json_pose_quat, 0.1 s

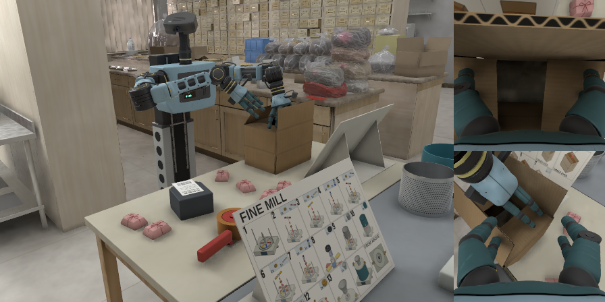R 558 -12 1071, 53 55 -64, 71 -71 -1, 99, tips 19 -58 131, 19 57 132, -19 58 131, -19 -58 131. L 612 105 991, 33 0 -95, 4 -100 1, 112, tips 19 85 119, 19 -86 119, -19 -90 117, -19 89 117. Base. Camera 1563 -1091 1396, -71 63 -33, 67 74 -3
{"right": {"position": [0.558, -0.012, 1.071], "rotation": [0.168, -0.838, -0.345, -0.388], "gripper": 0.099, "thumb": [0.019, -0.058, 0.131], "index": [0.019, 0.057, 0.132], "middle": [-0.019, 0.058, 0.131], "ring": [-0.019, -0.058, 0.131]}, "left": {"position": [0.612, 0.105, 0.991], "rotation": [0.002, 0.986, 0.021, 0.166], "gripper": 0.112, "thumb": [0.019, 0.085, 0.119], "index": [0.019, -0.086, 0.119], "middle": [-0.019, -0.090, 0.117], "ring": [-0.019, 0.089, 0.117]}, "base": [0.000, 0.000, 0.000]}

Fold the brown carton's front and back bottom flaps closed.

{"right": {"position": [0.574, -0.012, 1.042], "rotation": [0.157, -0.836, -0.350, -0.393], "gripper": 0.100, "index": [0.019, 0.058, 0.131], "ring": [-0.019, -0.046, 0.133]}, "left": {"position": [0.612, 0.113, 1.019], "rotation": [-0.005, 0.986, 0.010, 0.165], "thumb": [0.019, 0.074, 0.126], "index": [0.019, -0.076, 0.125], "middle": [-0.019, -0.077, 0.124], "ring": [-0.019, 0.076, 0.125]}, "base": [0.000, 0.000, -0.001]}
